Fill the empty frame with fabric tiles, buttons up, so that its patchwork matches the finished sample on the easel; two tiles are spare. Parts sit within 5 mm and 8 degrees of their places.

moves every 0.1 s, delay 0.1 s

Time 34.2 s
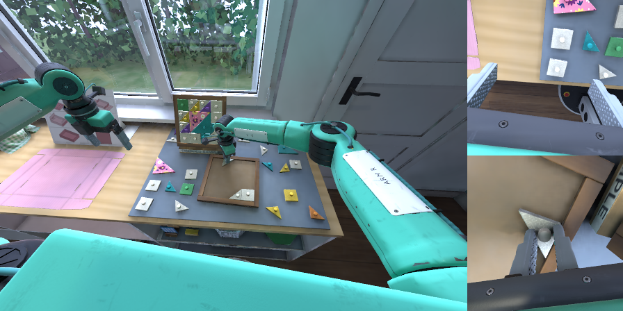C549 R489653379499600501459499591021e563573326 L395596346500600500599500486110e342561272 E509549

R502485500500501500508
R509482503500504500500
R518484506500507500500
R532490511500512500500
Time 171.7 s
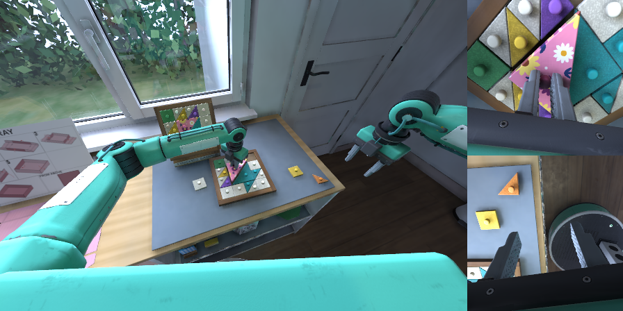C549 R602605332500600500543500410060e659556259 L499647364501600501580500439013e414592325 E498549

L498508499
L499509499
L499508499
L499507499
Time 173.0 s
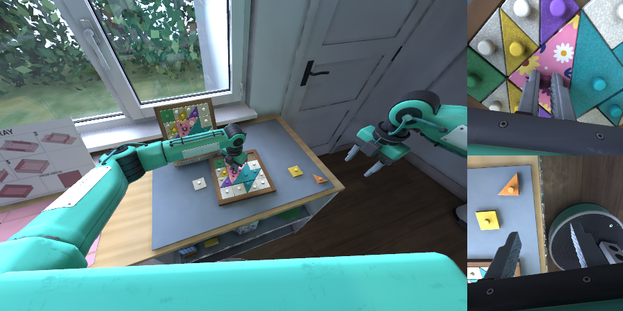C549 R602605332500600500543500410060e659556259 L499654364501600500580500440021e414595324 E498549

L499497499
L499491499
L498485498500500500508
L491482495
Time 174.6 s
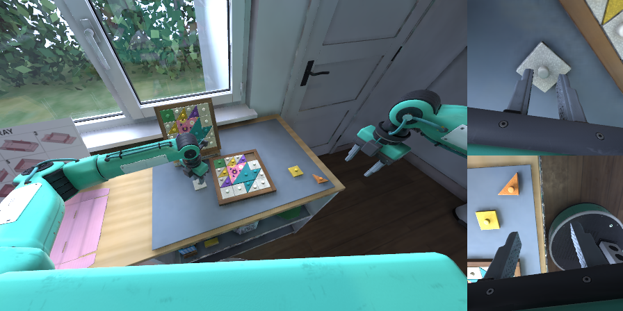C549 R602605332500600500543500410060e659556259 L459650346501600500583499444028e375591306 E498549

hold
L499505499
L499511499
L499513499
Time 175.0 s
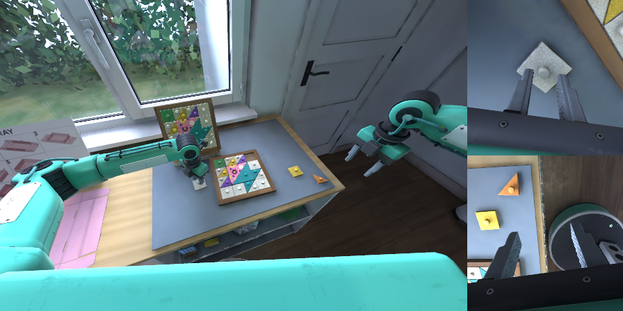C549 R602605332500600500543500410060e659556259 L459652346501600500583499444028e375592306 E498549

L499510499
L499505499
hold
hold
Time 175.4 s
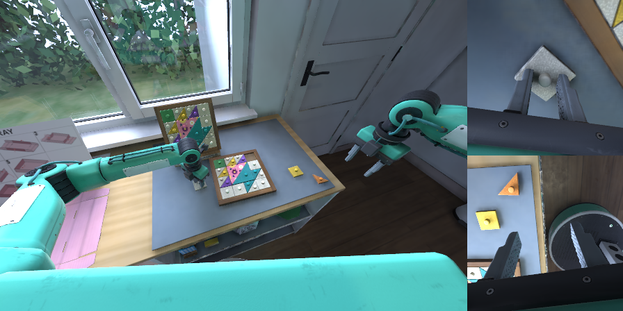C549 R602605332500600500543500410060e659556259 L459656346501600500583499444028e375594305 E498549

L499499499501500500480
hold
L500500499500500500500
hold
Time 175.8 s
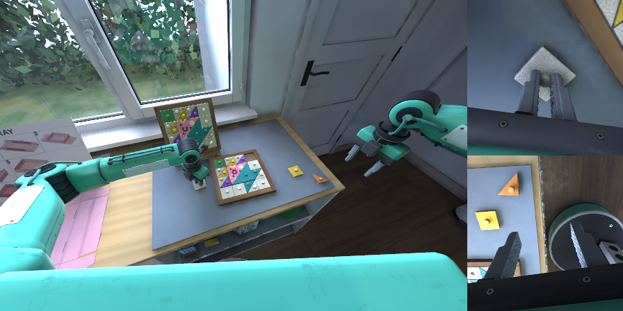C549 R602605332500600500543500410060e659556259 L459656346500600500583500444013e375594305 E498549

hold
hold
L499491499
L500483500
L507477505
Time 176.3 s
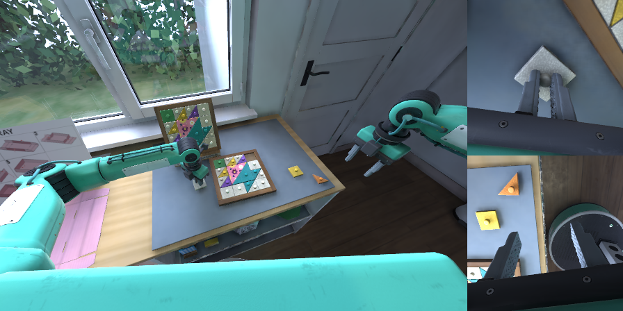C549 R602605332500600500543500410060e659556259 L459652346501600500583500444013e375592305 E498549

L517477510500501500500
L530482519500502500500
L541488526500503500500
L547494529500503500500
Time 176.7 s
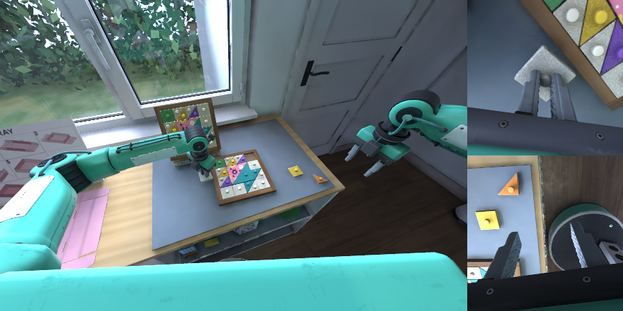C549 R602605332500600500543500410060e659556259 L471645354500600500581499442013e387591315 E498549

L549498530501503500500e552497527
L549499531501504500500e554495524
L549499531501504500500e555496520
L549499531501503499500e557496517
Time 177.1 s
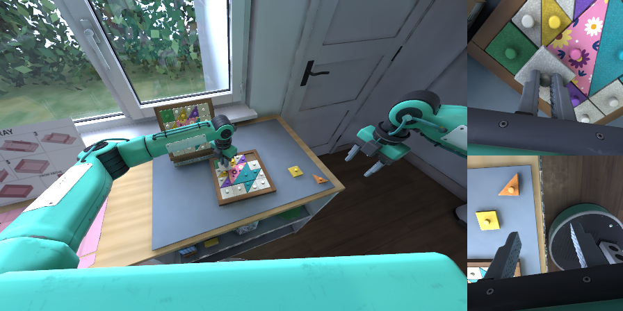C549 R602605332500600500543500410060e659556259 L493645368500600499578500437013e410589325 E498549

L549500530501503499500
L547502530502503500500
L544504528502503500500
L534505521
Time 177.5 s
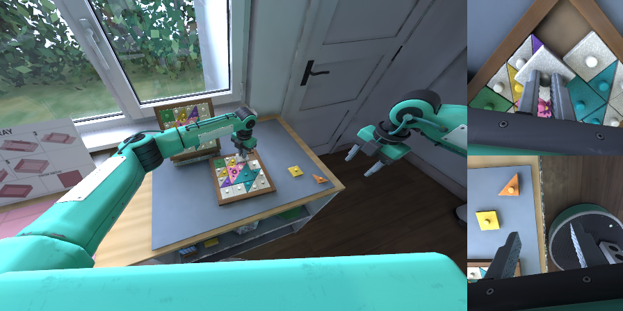C549 R602605332500600500543500410060e659556258 L513646381500600499575500434013e436587329 E498549

L522504514501502500500
L509502507
hold
L498500500
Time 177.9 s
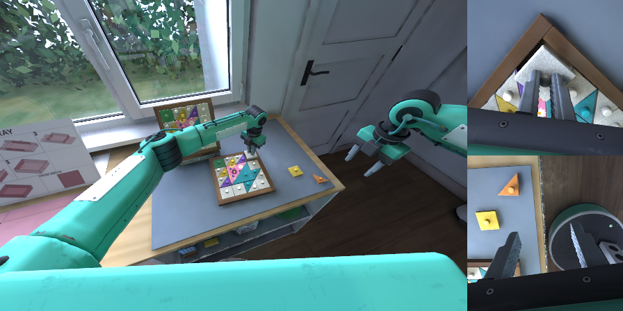C549 R602605332500600500543500410060e659556259 L519647385500600500574500433013e444586329 E498549

hold
hold
L499504499
L499508499500500499500
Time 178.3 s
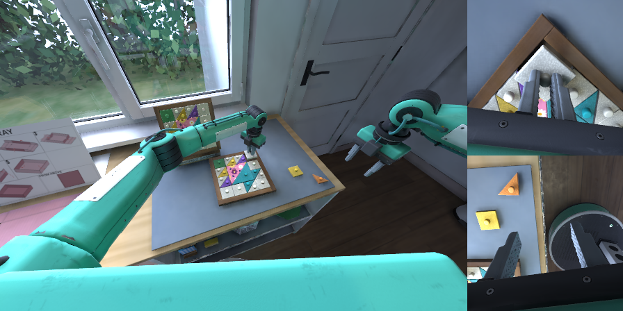C549 R602605332500600500543500410060e659556259 L519648385500600500574500433013e445587329 E498549

L499509499
L499508499
L499507499
L499505499
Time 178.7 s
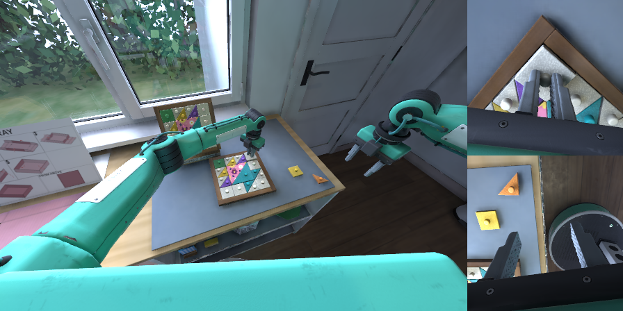C549 R602605332500600500543500410060e659556259 L519652385501600500574500433013e445589328 E498549

L499504499
L499504498
hold
hold
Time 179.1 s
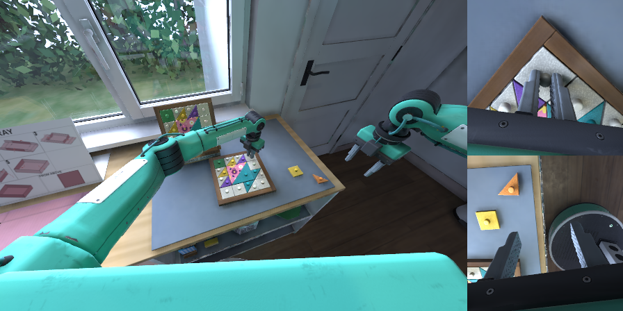C549 R602605332500600500543500410060e659556259 L519654385501600500574500433013e445590328 E498549

L499500499500500500510
L499500499500500500507
hold
L499497499
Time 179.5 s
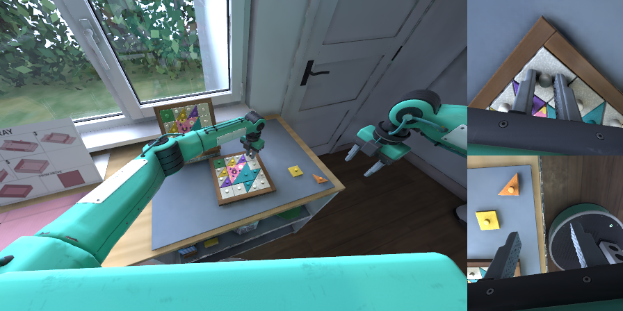C549 R602605332500600500543500410060e659556259 L519654385501600500574500433020e445590328 E498549

L499490499
L498484498500500500540e498490503
L490482495
L479483490
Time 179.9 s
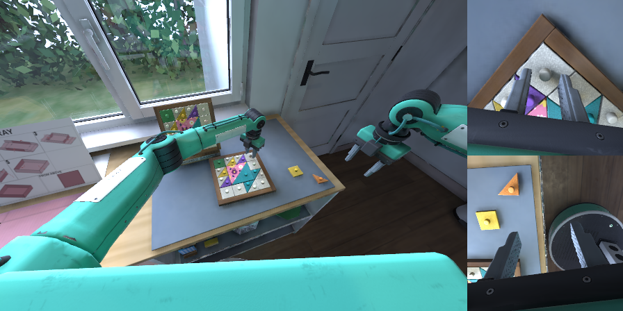C549 R602605332500600500543500410060e658556259 L518649384500600500574500433054e442587329 E498549

L464490484
L451495478
L444494474e438503492
L442488473e438498489
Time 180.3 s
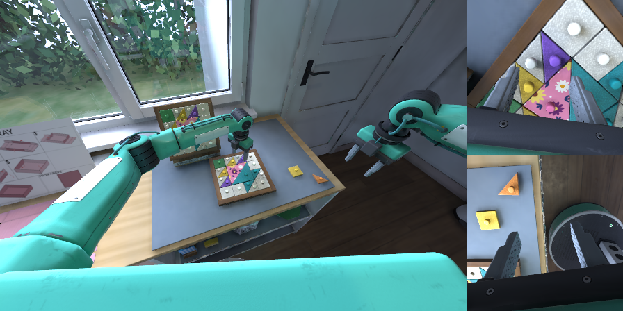C549 R602605332500600500543500410060e659556258 L499646376501600501574500433060e419588327 E498549

L442482473e440495486
L442480473e442493483
L441478473e443490479
L441478473
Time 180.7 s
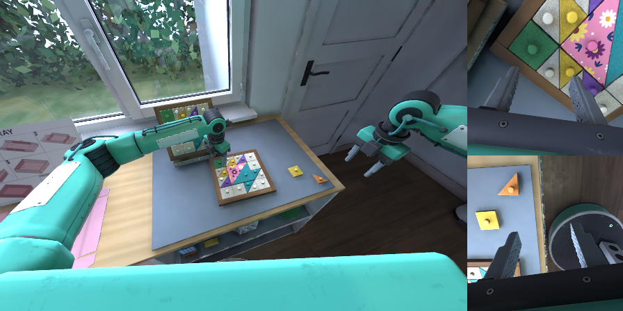C549 R602605332500600500543500410060e659556258 L475638364501600501574500433060e392585320 E498549

L441478473
L441478473
L441478474
L441478474
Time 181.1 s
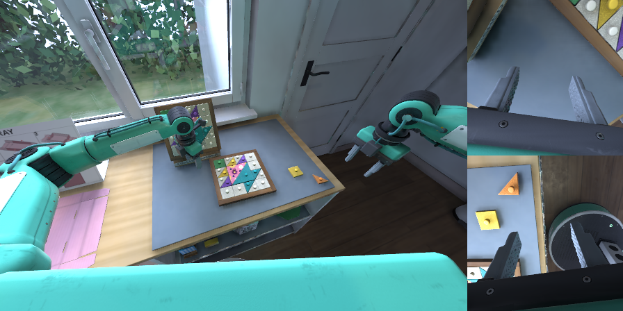C549 R602605332500600500543500410060e659556258 L450628353501600501574500433060e370580305 E498549

L441478473e456482458
L441478473e459480455
L441478473e462480451
L441477473
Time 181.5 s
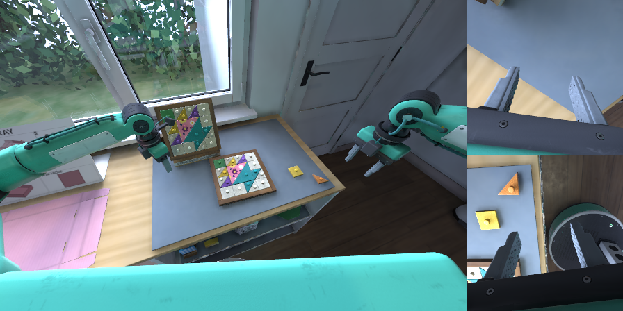C549 R602605332500600500543500410060e659556259 L425619342501600501574500432060e351572285 E498549

L442477473
L442478474
L444479475
L448480476499499501500
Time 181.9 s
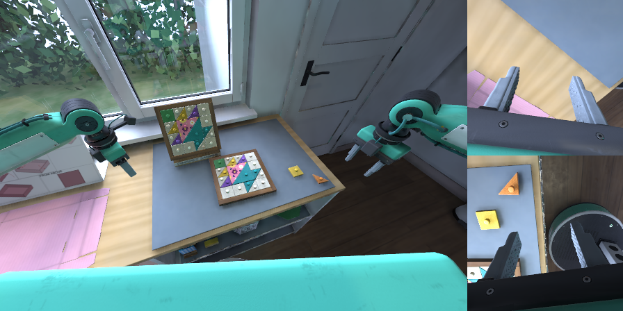C549 R602605332500600500543500410060e659556259 L400609331501600501574500432060e340564260 E498549

L460485481
L473490487
L486495494
hold
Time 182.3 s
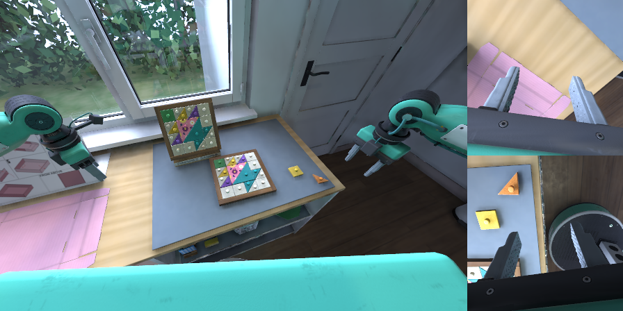C549 R602605333500600500543500410060e659556259 L387605325500600500574500433060e337561248 E498549

L500499499
hold
hold
hold
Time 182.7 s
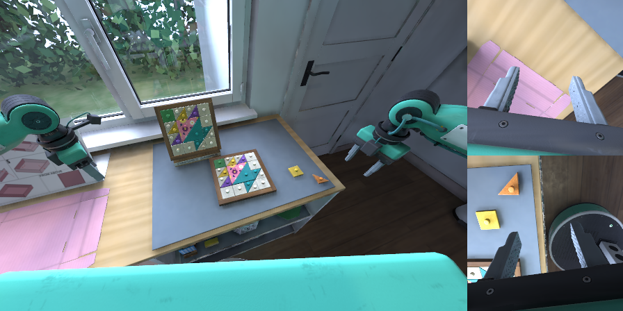C549 R602605332500600500543500410060e659556259 L387605325500600500574500433060e337561247 E498549

hold
hold
hold
hold
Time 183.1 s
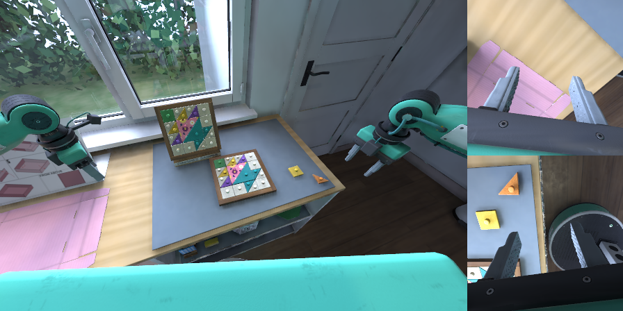C549 R602605332500600500543500410060e659556259 L387605325500600500574500433060e337561247 E498549

hold
hold
hold
hold
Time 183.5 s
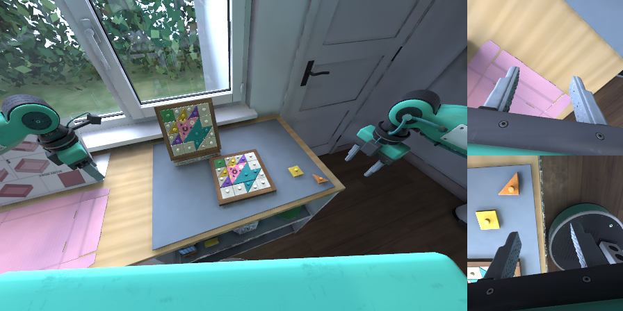C549 R602605332500600500543500410060e659556259 L387605325500600500574500433060e337561247 E498549

done
